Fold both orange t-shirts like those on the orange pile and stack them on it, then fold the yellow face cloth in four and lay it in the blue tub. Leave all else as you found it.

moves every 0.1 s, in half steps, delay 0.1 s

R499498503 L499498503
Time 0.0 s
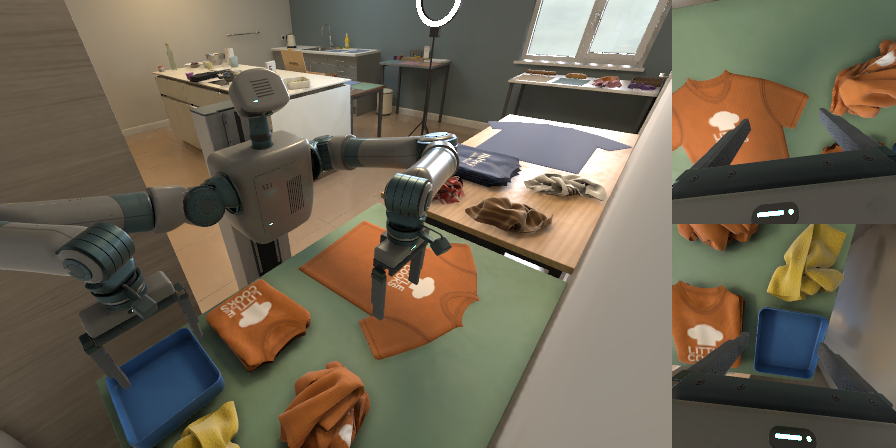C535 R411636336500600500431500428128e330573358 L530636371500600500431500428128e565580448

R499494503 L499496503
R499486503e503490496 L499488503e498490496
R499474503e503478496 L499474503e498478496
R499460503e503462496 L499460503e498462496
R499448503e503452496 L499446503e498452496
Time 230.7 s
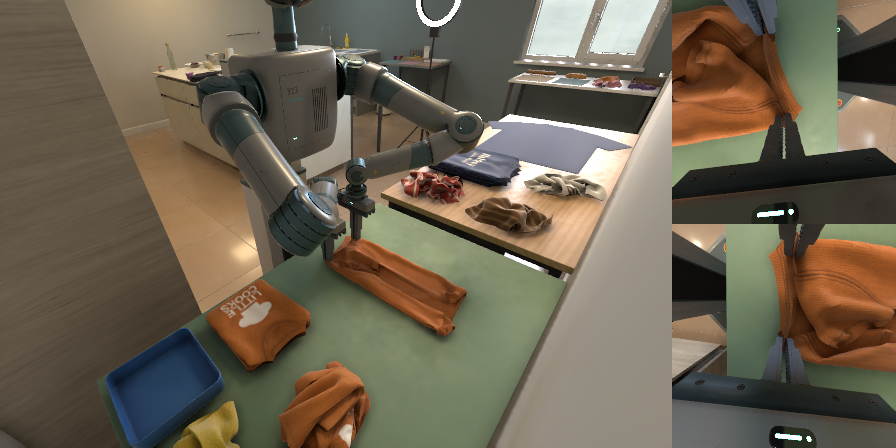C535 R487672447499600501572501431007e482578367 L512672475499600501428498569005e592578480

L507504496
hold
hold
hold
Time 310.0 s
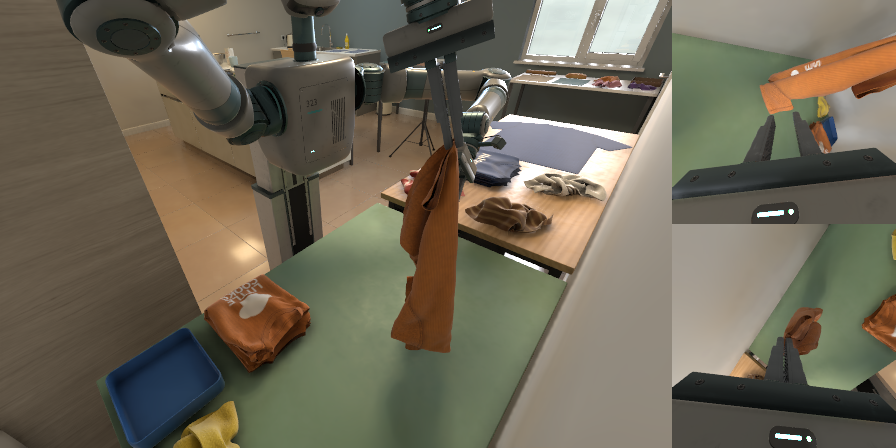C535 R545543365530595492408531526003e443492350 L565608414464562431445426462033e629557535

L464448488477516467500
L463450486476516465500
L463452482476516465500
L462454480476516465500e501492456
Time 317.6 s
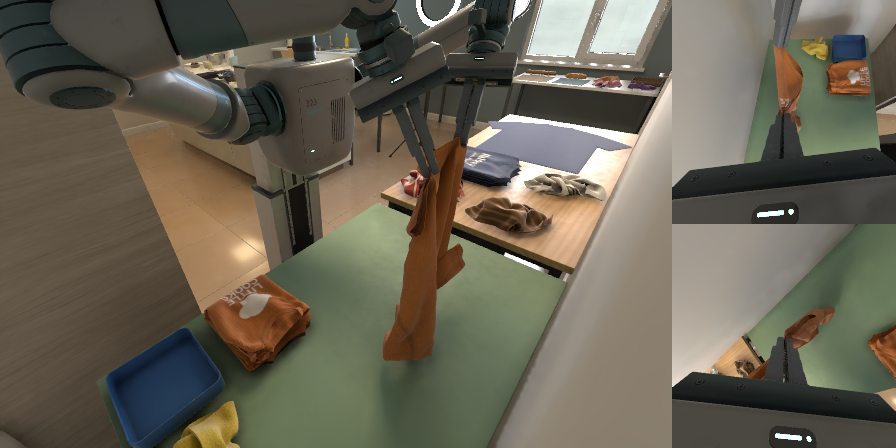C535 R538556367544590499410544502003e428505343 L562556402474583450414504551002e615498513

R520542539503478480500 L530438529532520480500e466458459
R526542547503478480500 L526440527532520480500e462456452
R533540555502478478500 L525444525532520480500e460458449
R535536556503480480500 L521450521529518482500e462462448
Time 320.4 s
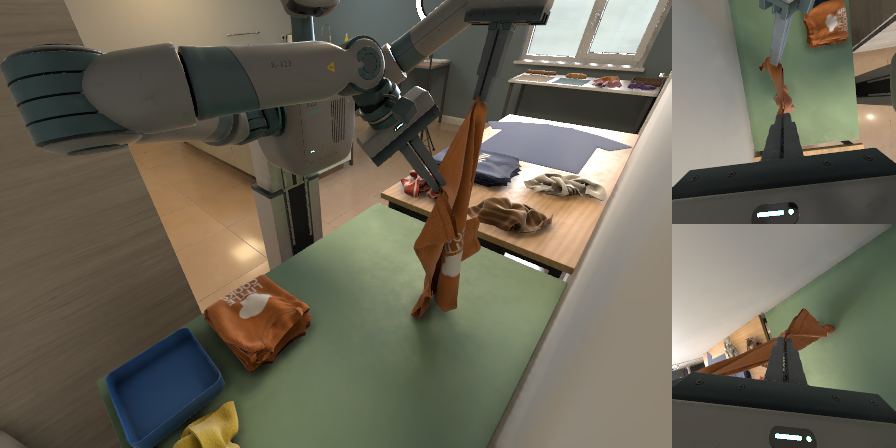C535 R547569382560579512423561484003e429517338 L570538410486598485428500569002e604486501

hold
hold
hold
hold
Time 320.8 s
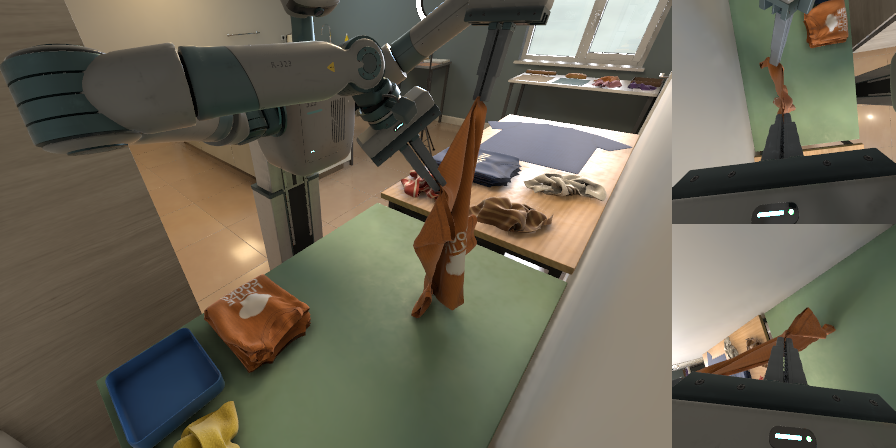C535 R547569382560579512423561484003e429517338 L570538410486598485428500569002e604486501

hold
hold
hold
hold
hold
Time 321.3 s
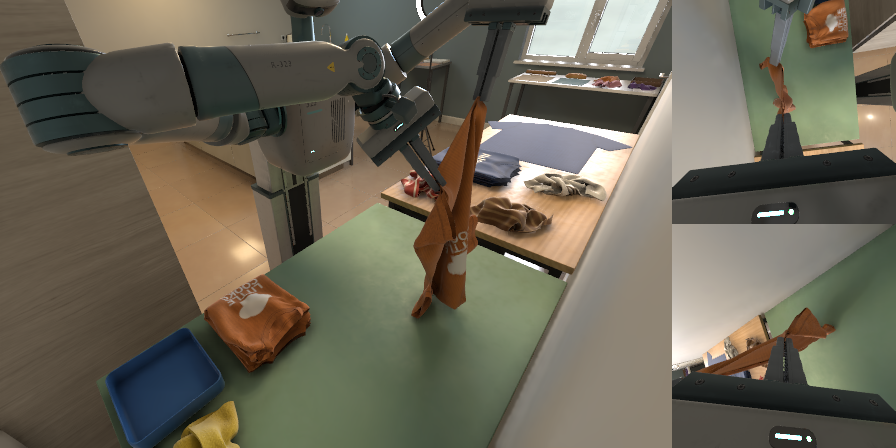C535 R547569382560579512423561484003e429517338 L570538410486598485428500569002e604486501

hold
hold
hold
hold
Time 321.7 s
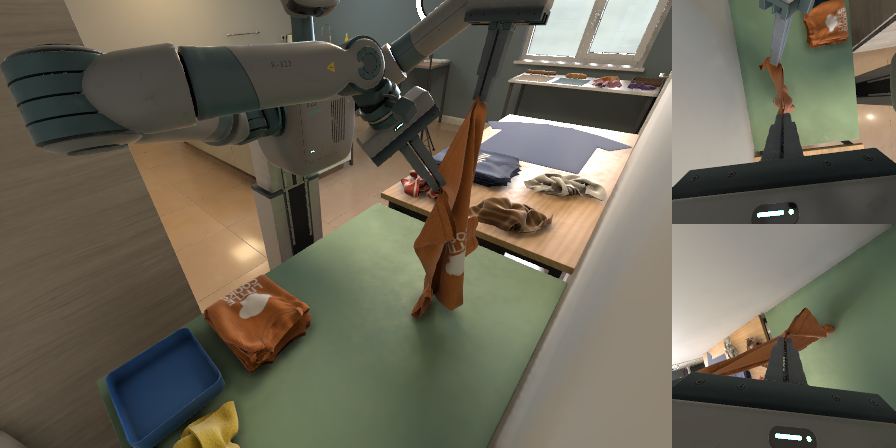C535 R547569382560579512423561484003e429517338 L570538410486598485428500569002e604486501

hold
hold
hold
hold
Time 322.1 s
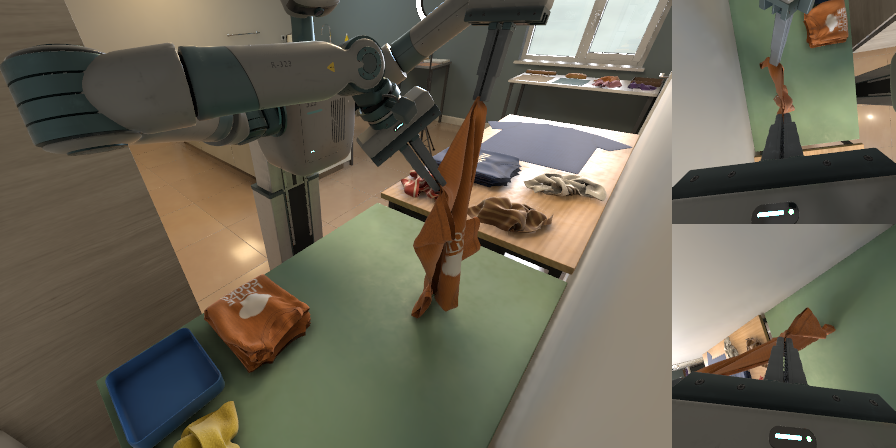C535 R547569382560579512423561484003e429517338 L570538410486598485428500569002e604486501

hold
hold
hold
hold
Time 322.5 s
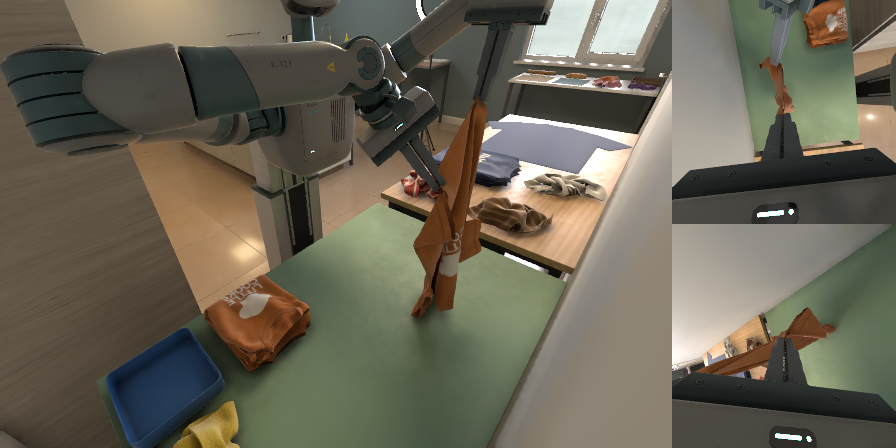C535 R547569382560579512423561484003e429517338 L570538410486598485428500569002e604486501

hold
R499500503500500500513
hold
hold
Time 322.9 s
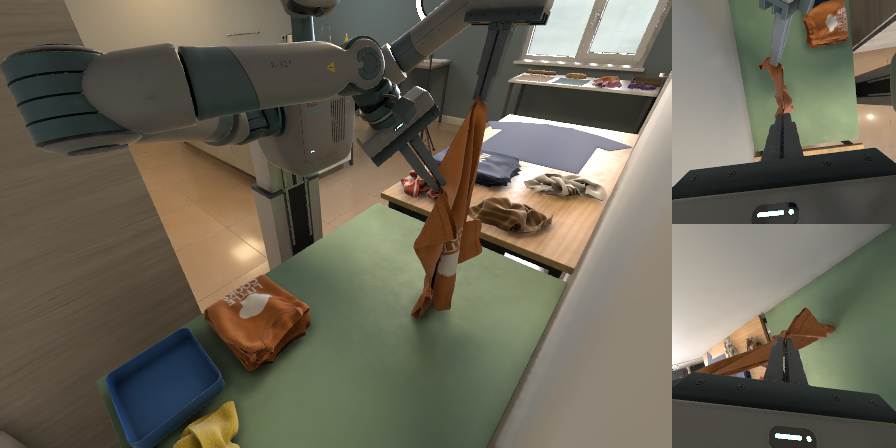C535 R547569382560579512423561484016e429517338 L570538410486598485428500569002e604486501

hold
R499498503500500500518
hold
hold
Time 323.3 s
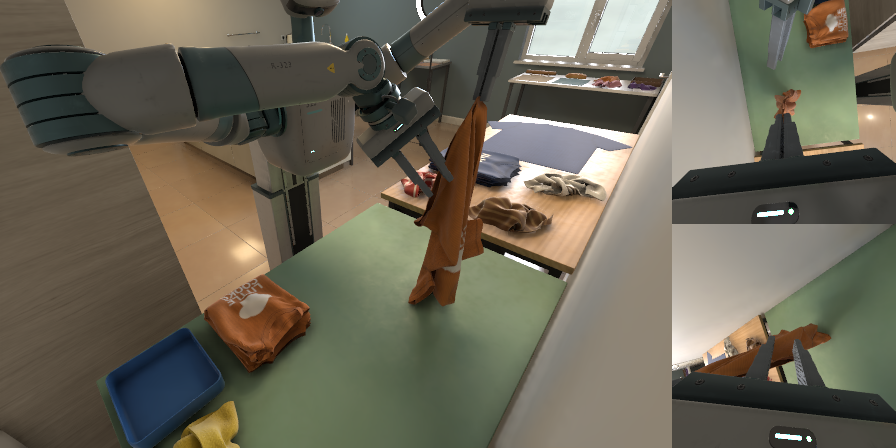C535 R547570382560579512423561485034e429517338 L570538410486598485428500569002e604486501

R496494502
R492488502
R491486500
hold
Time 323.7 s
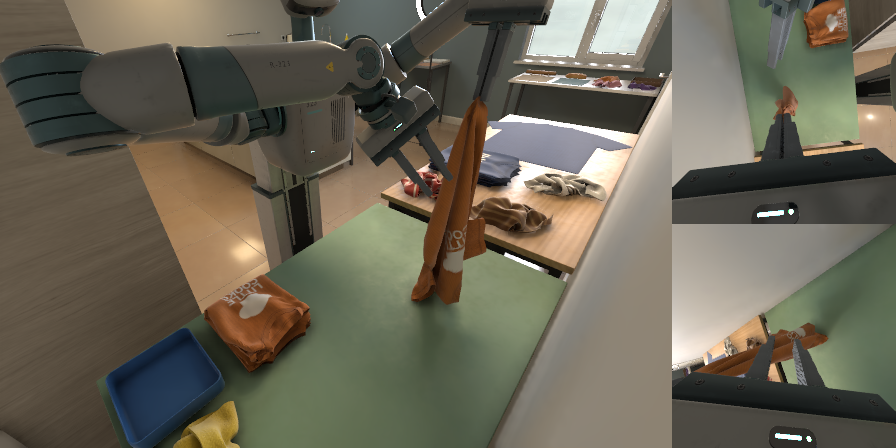C535 R547569382560579512423561485034e429517338 L570538410486598485428500569002e604486501

hold
hold
hold
hold
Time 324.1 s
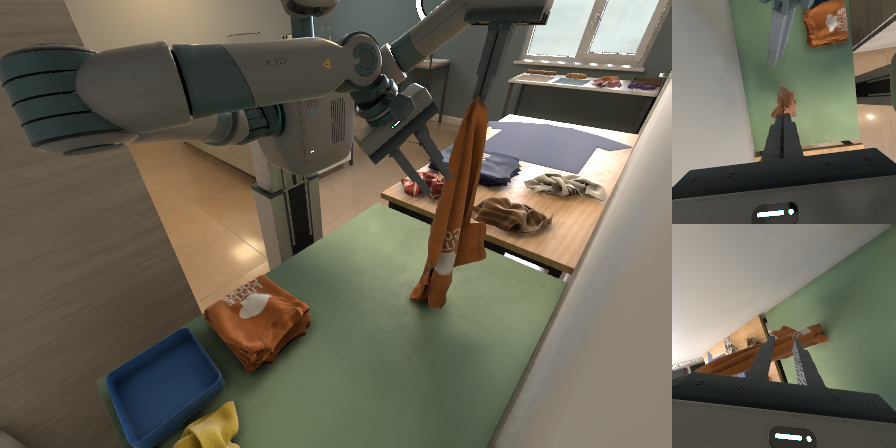C535 R546568381560579512423561485034e428516339 L570538410486598485428500569002e604486501

hold
hold
hold
hold
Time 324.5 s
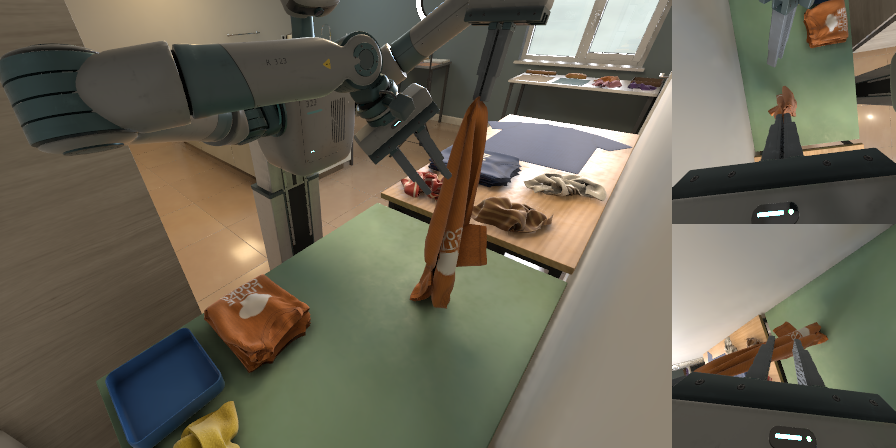C535 R546568381560579512423561485034e428516339 L570538410486598485428500569002e604486501

hold
R497494504499498498500
R489480504496492497500
R479462503495484496500
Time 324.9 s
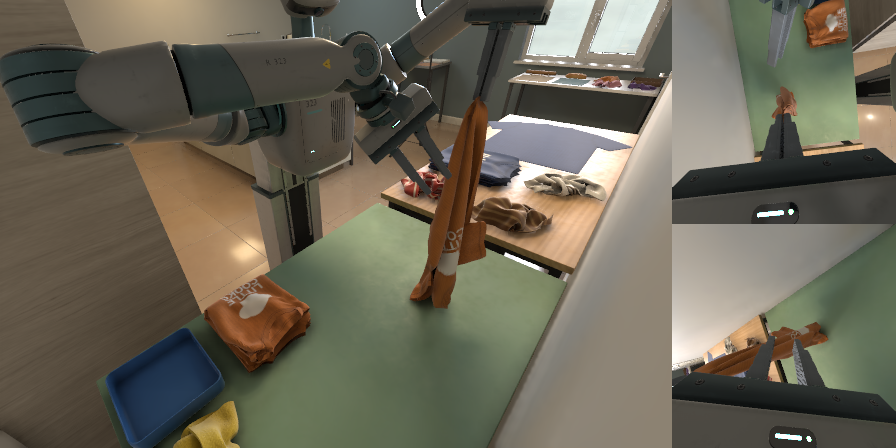C535 R546568381560579513423562484034e428517339 L570538410486598485428500569002e604486501

R465444499494472494500e457504505
R457438496493464492500
R453454489491458489500
R455478484490456485500
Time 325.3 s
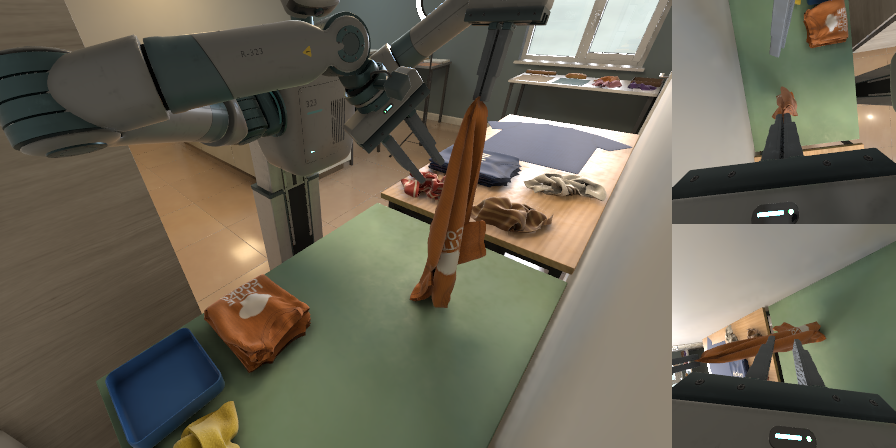C535 R541560381561577519428563471034e422517339 L570538410486598485428500569002e604486501

R456510479490456482500
R458532473489458481500
R456554470488460479500
R458566469488460479500
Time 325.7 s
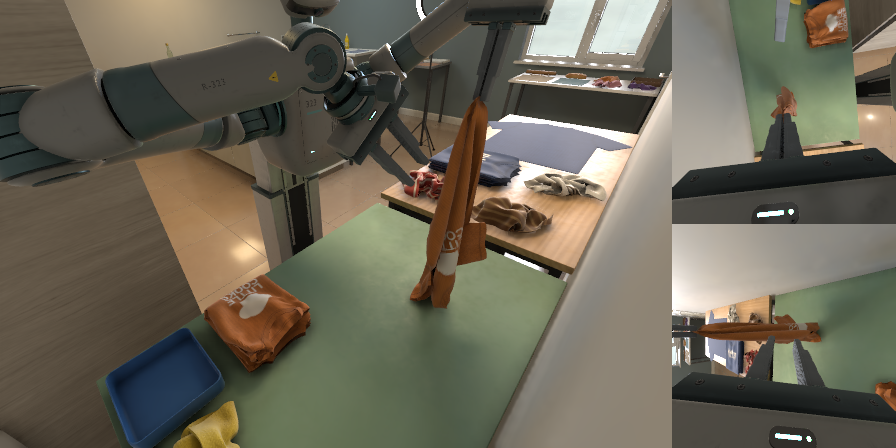C535 R534561377562573529444567452034e412526339 L570538410486598485428500569002e604486501

R461576471488458479500
R466580475488458479500e455562506
R476578481487458477500e471552505
R483574489489460476500
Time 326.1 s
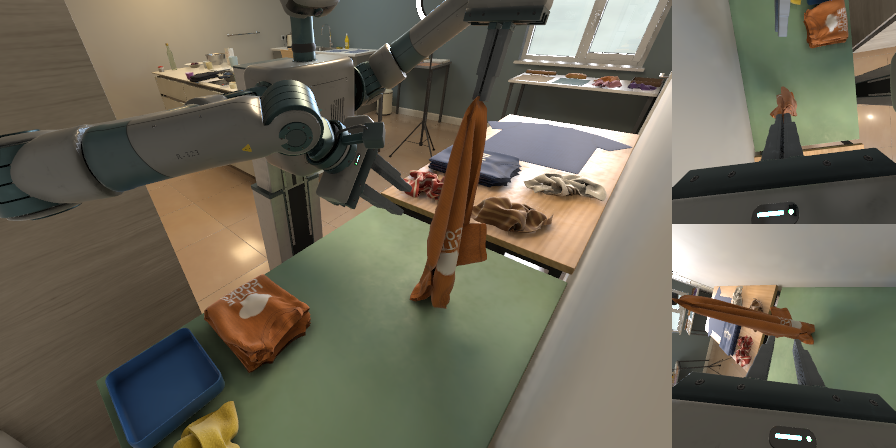C535 R528573372563567539465569437034e402538340 L570538410486598485428500569002e604486501

R491568496488462475500
R496564500488462475500
R498560501487464473500
R501558502487464473500
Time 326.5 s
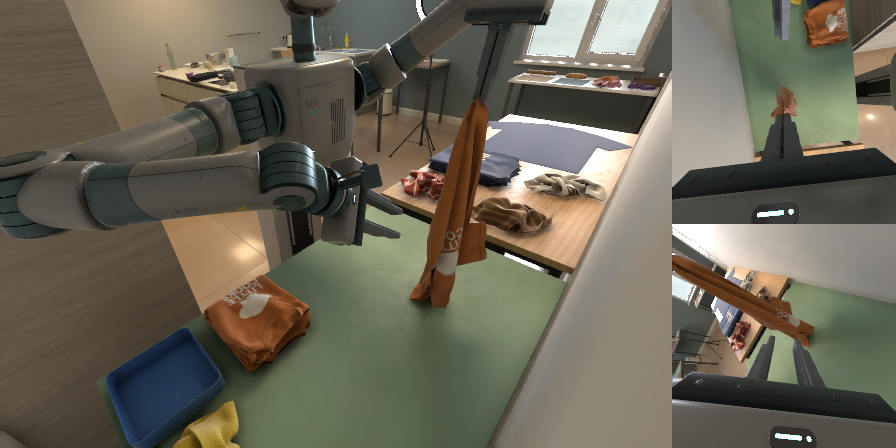C535 R526585370562561549489569428034e399545340 L570538410486598485428500569002e604486501

R501558502487464473500
R500556504487464473500
R500548504488468475500
R500538504491474480500
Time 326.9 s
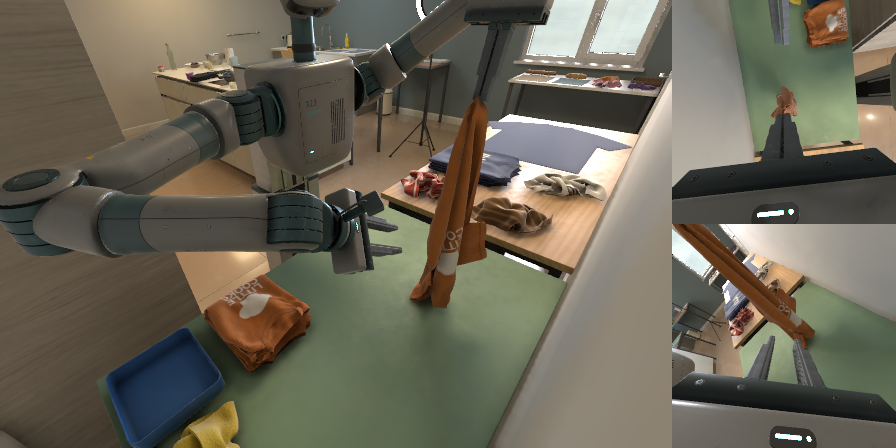C535 R526594370560556557514564424034e401551340 L570538410486598485428500569002e604486501

R499522503495484487500
R499510503
hold
hold
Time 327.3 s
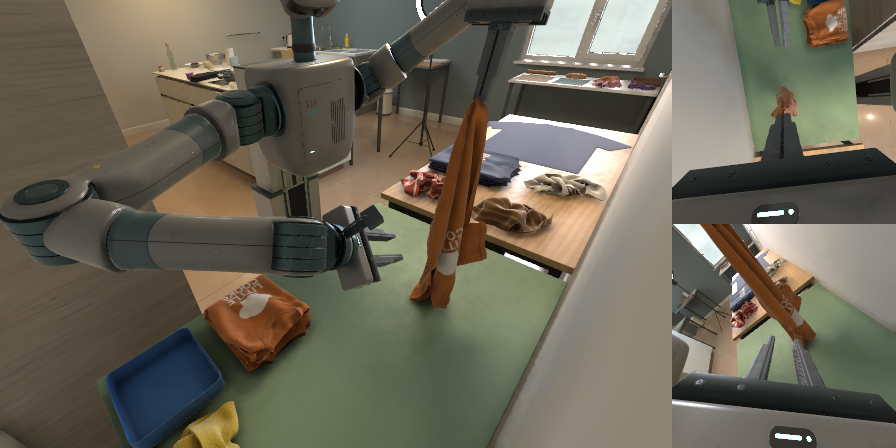C535 R526598370559553561525560424034e402555339 L570538410486598485428500569002e604486501

hold
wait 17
R501500502497500499500 L501498502500492500500
R501500502496502497500 L504498500500484500500
R503502501493504495500 L508498498500472500500
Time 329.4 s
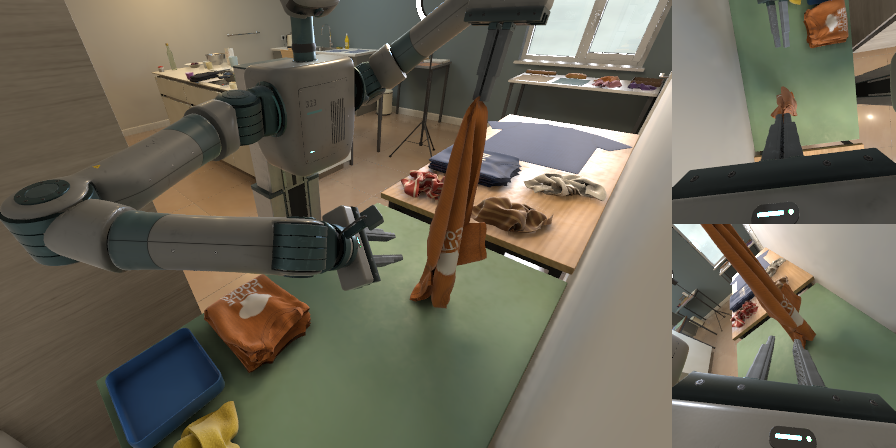C535 R526598370559553561525560424034e402555339 L570538410486598485427500568002e604486501

R504502503492506493500 L510496497500464500500
R504502503491506491500 L511496494500458500500
R505502502491506491500 L511496494500456500500e485478502
R505502502491506491500 L512498493500456500500
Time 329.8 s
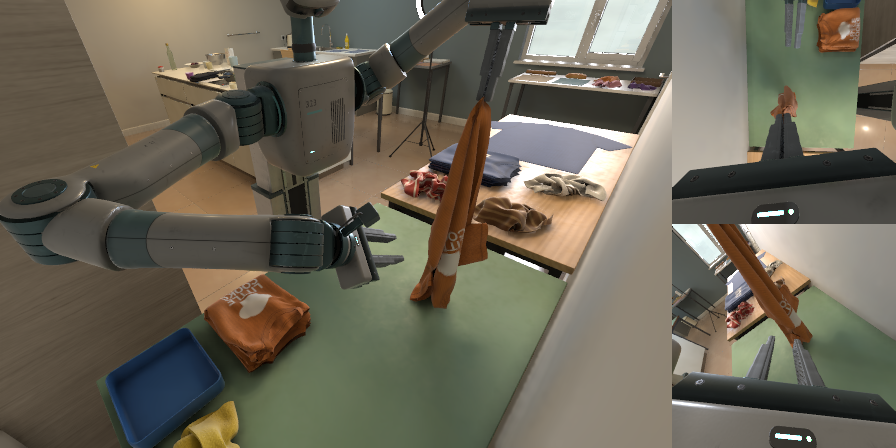C535 R527599370562553558525556421034e401555340 L572538408489598483416500555002e603484501

R505502502491506491500 L512496493500456500500
R506502503491508491500 L513496495497456499500
R508502502491508491500 L513496495497454499500
R508504502491508491500 L511496494497454499500e478478498
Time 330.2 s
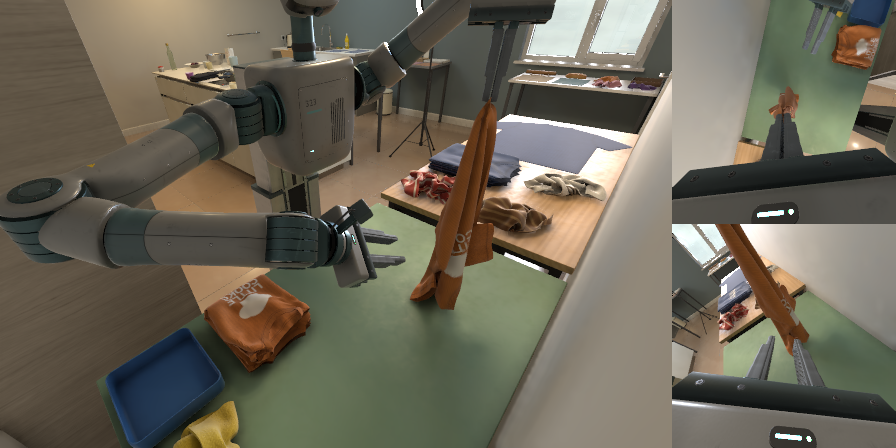C535 R528600370566553553525551418034e399555341 L574538407493598481406500533002e601481502

R508504502489506492500 L511496494500454500500e477476495
R508504502489506492500 L511498494500456500500e475478491
R509502504490506490500 L512498493500456500500e476480490
R509502504491506491500 L513498495500456500500e476480490
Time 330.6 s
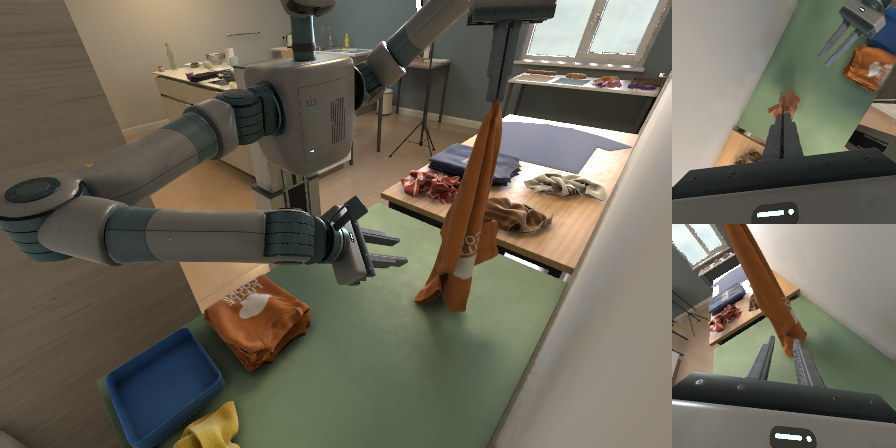C535 R529600370571553547524545414034e397555341 L575538405498598479400500509002e597477502

R510502506491506491500 L512496493500456500500
R510502506491508491500 L511496494500454500500
R510502506491508491500 L511498494499454498500
R509502504491508491500 L511498494499454498500
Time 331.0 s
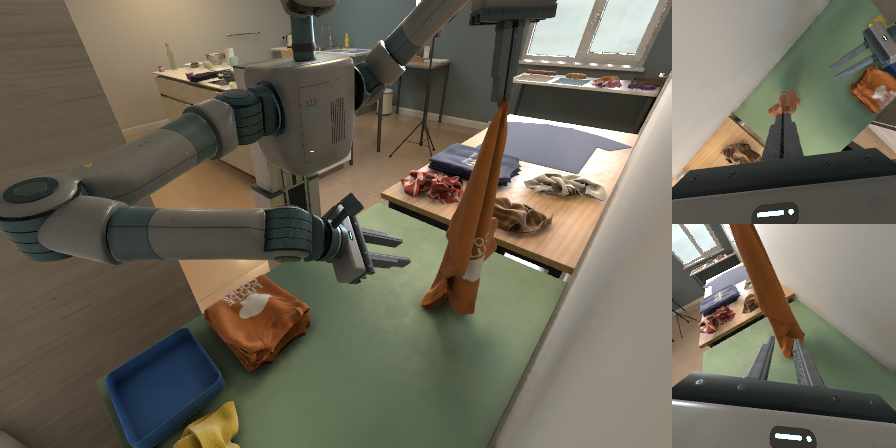C535 R531601370575552542523539411034e396555342 L577538404503598480401500484002e593473501

R509502504491506491500 L511496494497456499500
R510502506489506492500 L511496496498456501500e472482483
R510502506489506492500e504496498 L511496496498456501500
R513500507491506491500e505494497 L511496496500456500500
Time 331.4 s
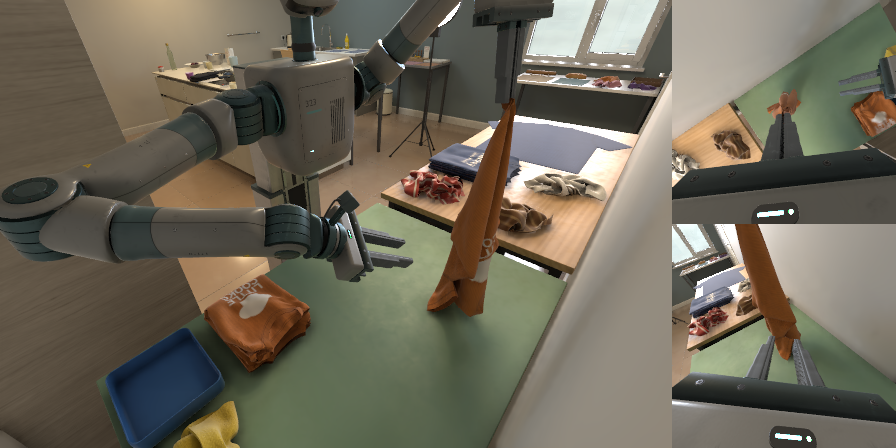C535 R532602370579550537521534408034e395556342 L579538402509598481408500460002e589471499

R512500505491506491500 L511498494500456500500
R512500505491508491500 L511498494500454500500
R513502507490508490500 L510498492499454498500
R514500508490508490500 L511496494499454498500
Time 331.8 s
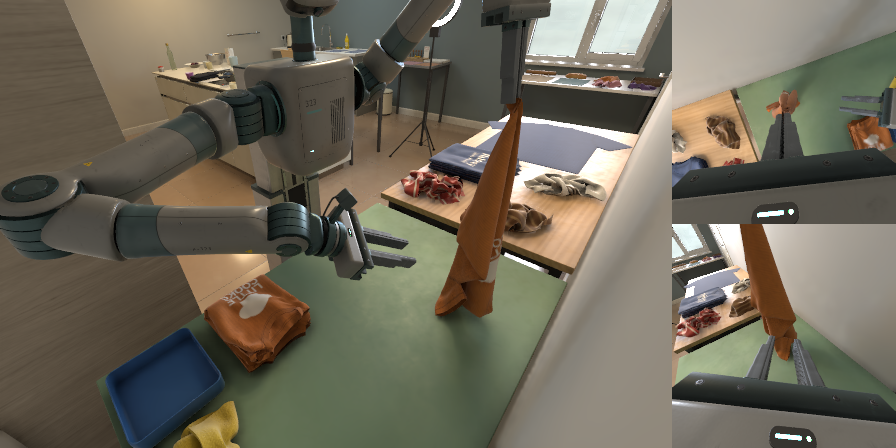C535 R534602371582548531519528406034e396555342 L581537401513598484421500439002e585468497

R515500510491506491500 L509496495499456498500
R516500512491506491500 L511496496500456500500e491506471
R516502512491506491500 L511498496500456500500e493508470
R518502513491506491500 L511498496500456500500e492508468
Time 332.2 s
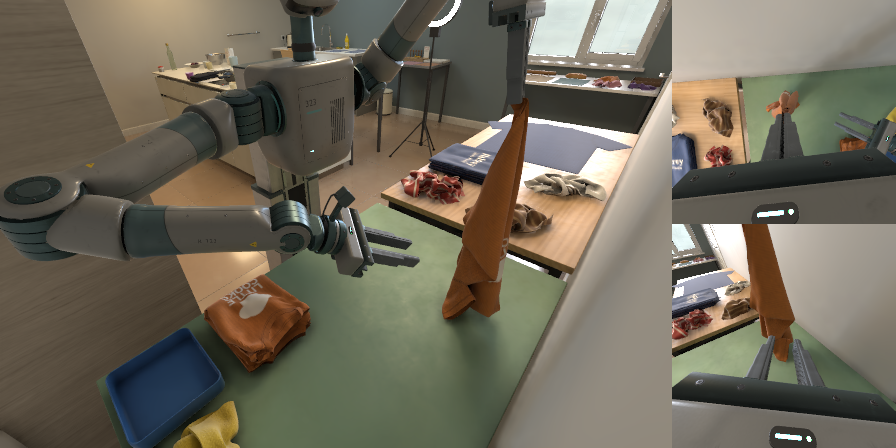C535 R536603371585545525517522404034e397555342 L582537399517598487438500421002e580466493

R518502513491506491500 L511498494499454498500e492508468
R518500513491506491500 L509496495499454498500e498512467
R518500513491508491500 L508496493499456498500e495512466
R519500514491508491500 L509498495500456500500e489508467
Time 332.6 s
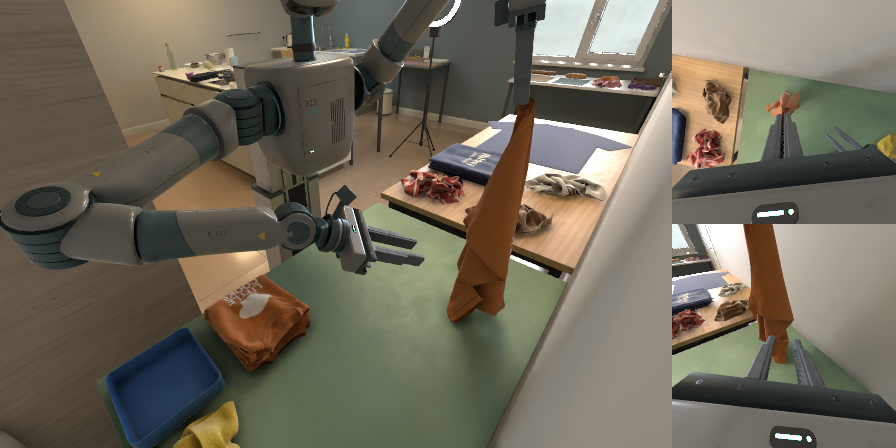C535 R539604373588543520515516402034e398559341 L584537398520598492460500408002e579467489

R521500513490508490500 L511498494498456501500
R521500513490506490500 L511498496500456500500e489510467
R521500513490506490500e521540500 L509498495499454498500e497518465
R522500515491506491500 L510498497499454498500e497518465
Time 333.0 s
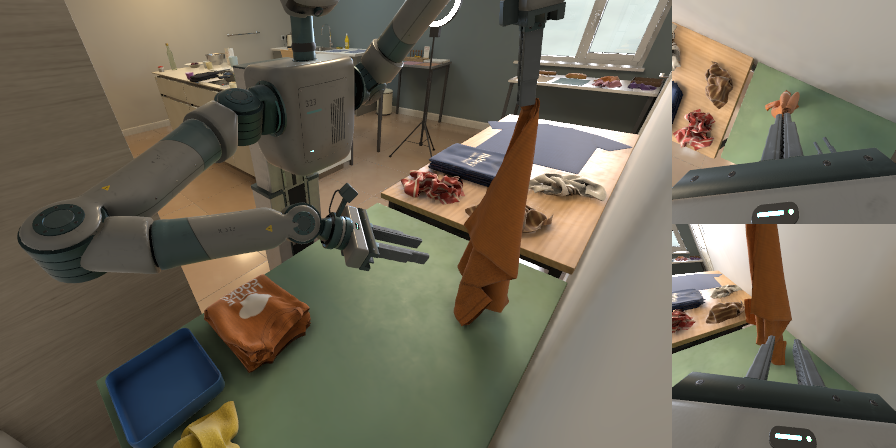C535 R542604375591539515512511401034e400567341 L586537396521598497483500401002e578468484

R522500515491508491500 L509498495499454498500
R522500515491508491500 L509498495500456500500e496518463
R522500515491508491500 L509498495500458500500e503522464
R518498513491506491500 L508498498500462500500
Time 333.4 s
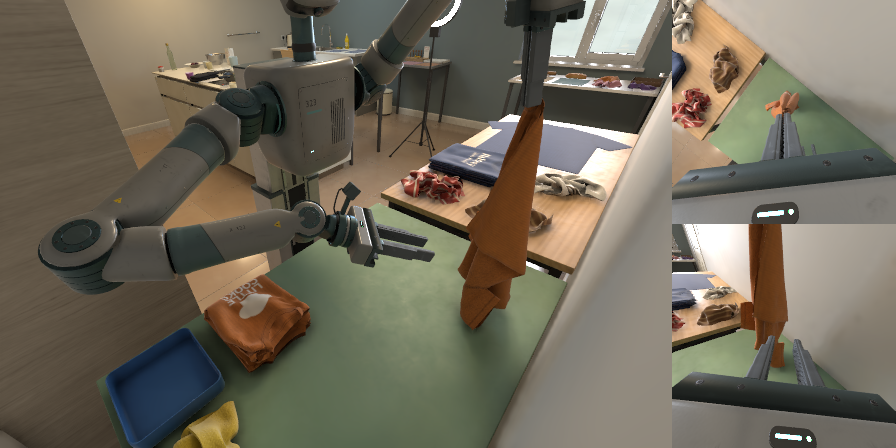C535 R546604377593536510508505400034e404573341 L587537395521598502508500400002e577470480

R517498511492504493500 L508498498500468500500
R511498508 L504498500
R506498506
L500496504499496498500
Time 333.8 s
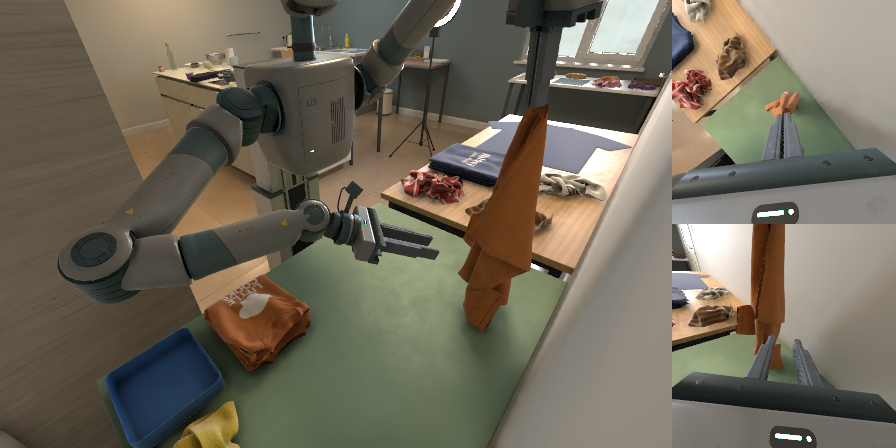C535 R549605378594532506506501400034e407579342 L588537394520598506527501404002e577472476

hold
hold
hold
L499498503
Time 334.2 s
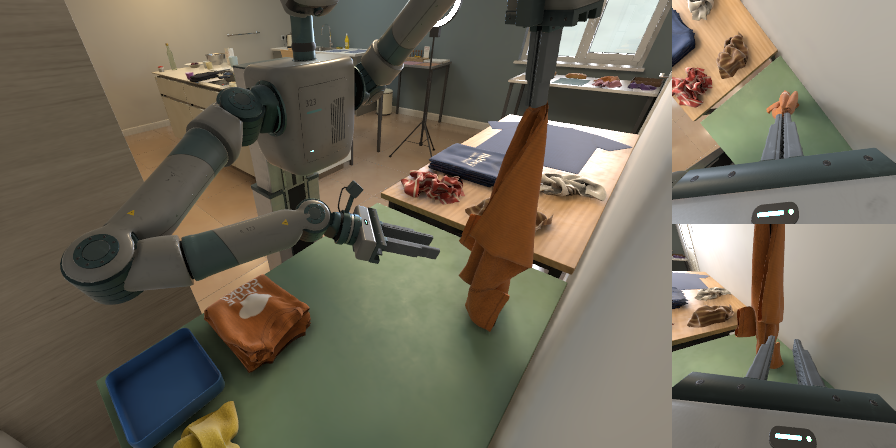C535 R549604378595532505506500400034e407579342 L588537394521598506528500404002e577472476

hold
hold
hold
hold
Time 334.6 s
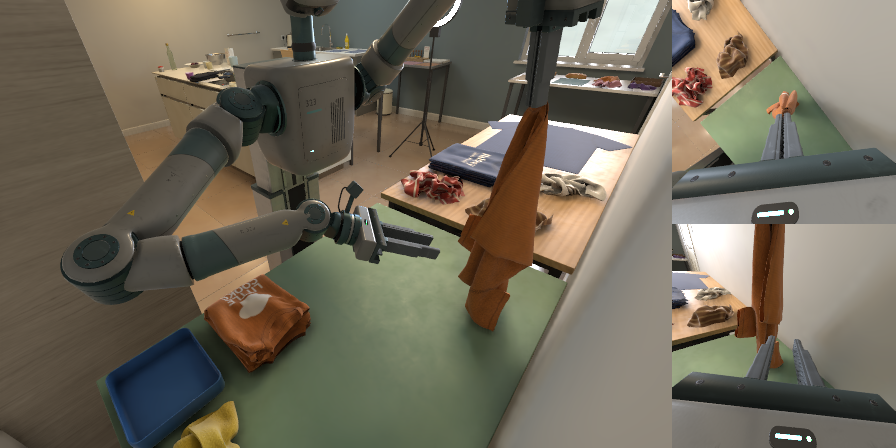C535 R549604378595532505506500400034e407579342 L588537394521598506528500404002e577472476

hold
L500498504
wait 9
L499496503499494503500
L499496503499486503500
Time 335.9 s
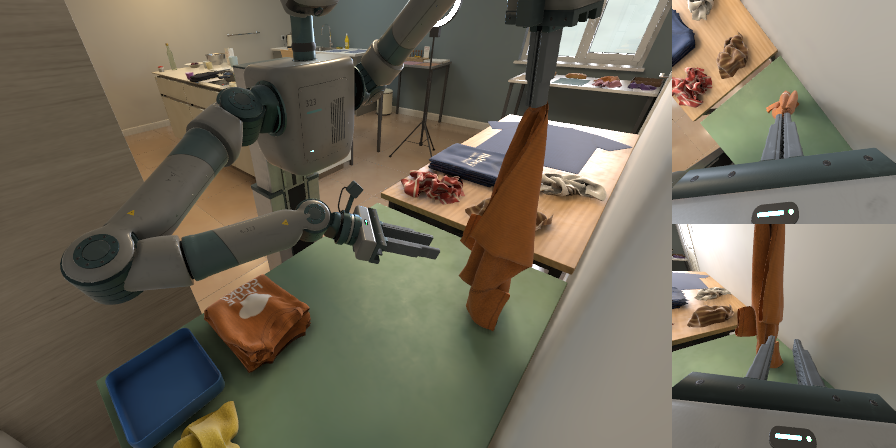C535 R549604378595532505506500400034e407579342 L588537394521598506528500404002e577472476

L500496500497476504500
L500494500496470502500
L500494500496466502500e502514483
L498492501496464505500
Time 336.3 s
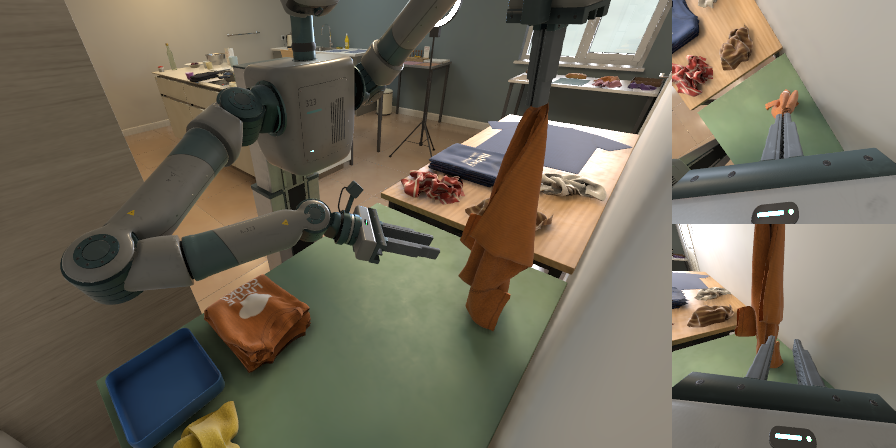C535 R549604378595532505506500400034e407579342 L588536393518598508540500408002e576473475

L498494501496462505500e509520484
L499494498496462505500
L499494498497462504500
L499492498497464504500
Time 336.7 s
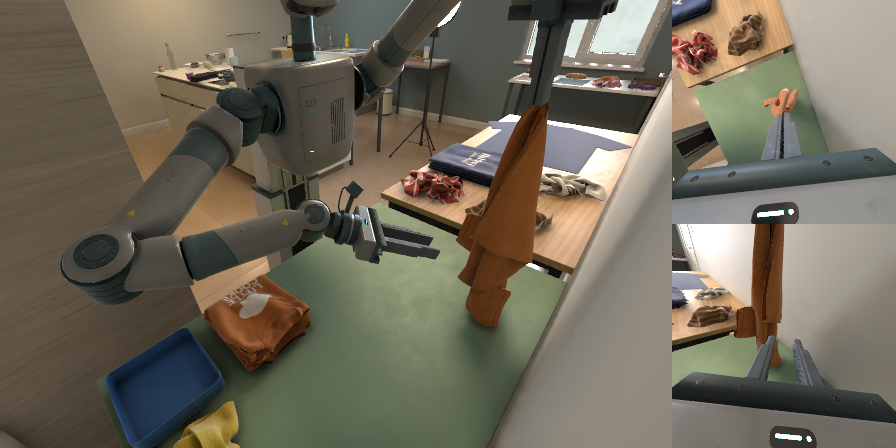C535 R549604378595532505506500400034e407579342 L588536393514599509558499418002e577475473

L499492498497464504500
L500492500496462505500
L500494500496462502500
R500498504 L500494500495462503500
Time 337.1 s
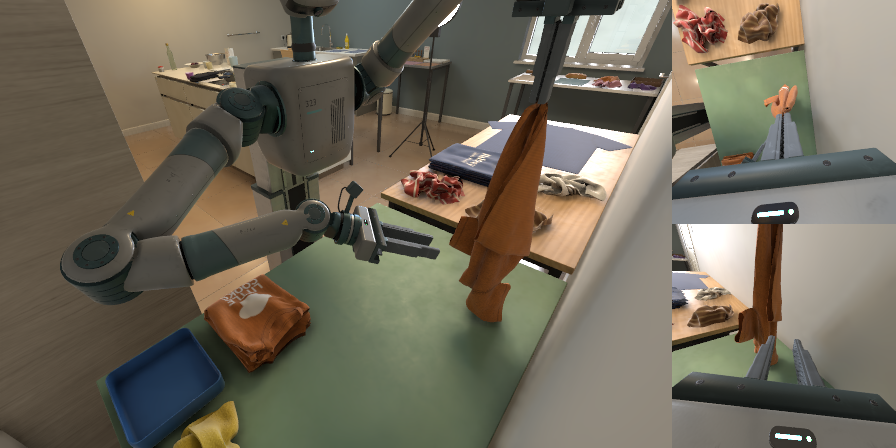C535 R549604378595532505506500400034e407579342 L588535392510599510573500432002e577476471

L498494501497462504500
L498494501496464505500
L498494501497468504500
L500494500496474502500
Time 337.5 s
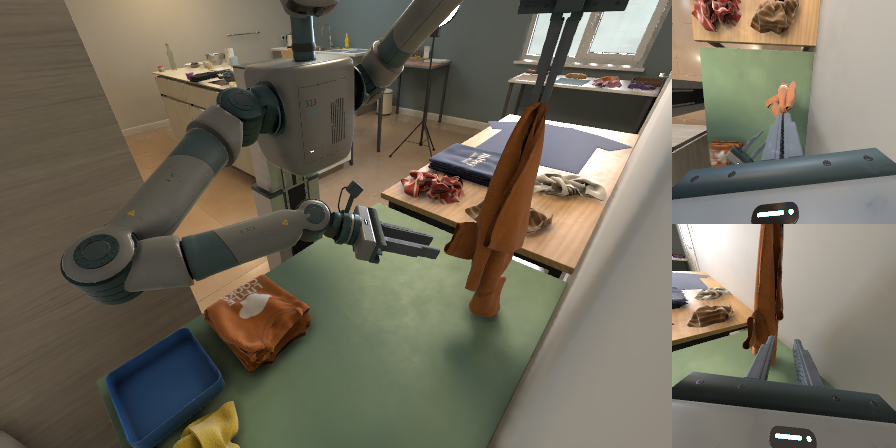C535 R549604378595532505506500400034e407579342 L588534391506599510586500448002e576476470

L501496502498484501500
L499496503
hold
hold
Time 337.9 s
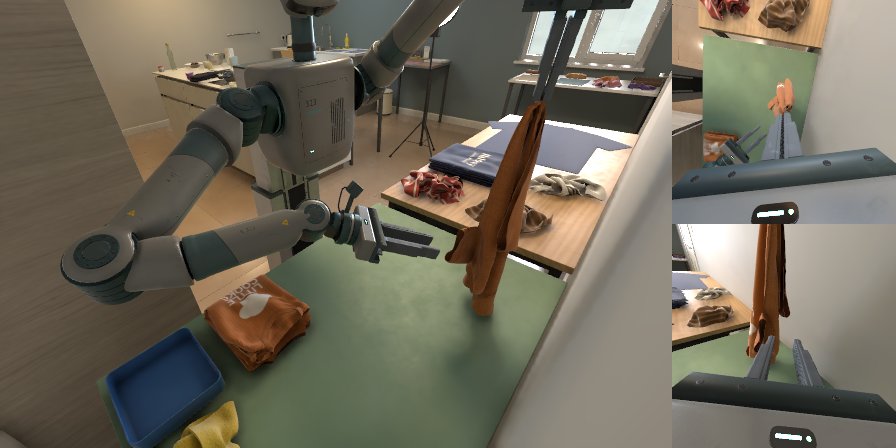C535 R549604378595532505506500400034e407579342 L588534391504599509590500456002e576476470

hold
hold
hold
L501498506
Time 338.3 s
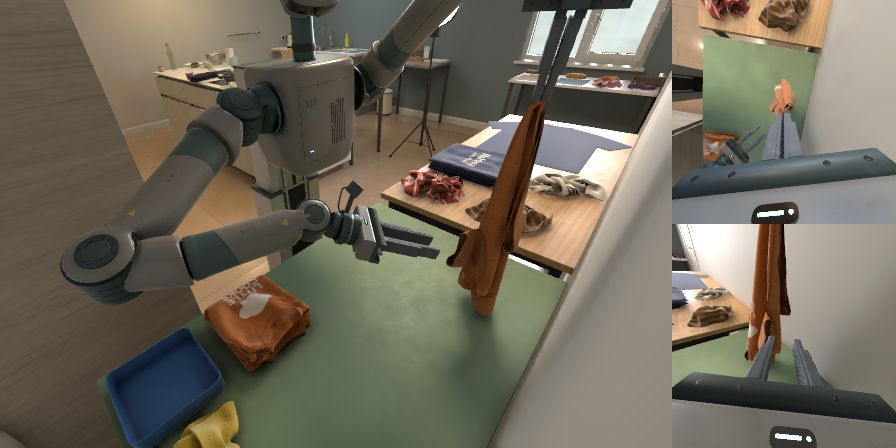C535 R549604378595532505506500400034e407579342 L588534391504599509590500456002e576476470

hold
hold
hold
hold
